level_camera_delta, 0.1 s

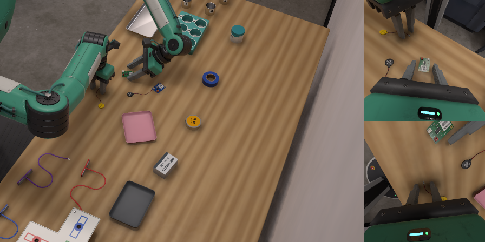R -167 1315 1089, 0 100 0, 89 0 -46, 30. L -59 1311 1168, -75 66 -4, -6 0 100, 46. Camera 2127, 7 80 59, 100 -9 0

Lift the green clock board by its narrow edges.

R500501500500499500490 L500500500500500499469
